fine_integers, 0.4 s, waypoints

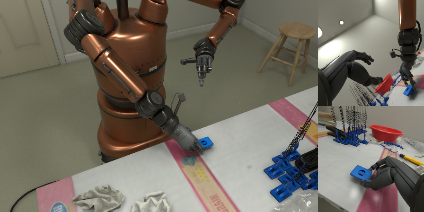R 677 0 23, 2 62 -78, 100 -2 2, 21, tips 13 15 105, 13 60 105, 5 38 53, -8 37 47. L 532 83 167, 77 -44 -46, -36 31 -88, 50, tips 12 -8 104, 20 -70 105, 5 -71 105, -8 -34 55. Camera 1110 -352 678, -67 32 -67, 43 90 0
67683,-12,2349,-18514,-18316,-6619,2079,1333,1550,10465,1306,6013,10540,515,3764,5274,-821,3668,4688,53151,8329,16702,-10600,20323,-11674,4966,1216,-808,10399,1982,-6995,10495,505,-7074,10490,-825,-3394,5533

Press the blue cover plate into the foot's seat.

67638,-67,1585,-18748,-18569,-6753,544,1514,3661,9958,1576,3785,9840,516,3766,5266,-820,3671,4681,53153,8331,16695,-10600,20324,-11672,5001,1227,-782,10397,1979,-7016,10495,501,-7095,10493,-822,-3411,5473
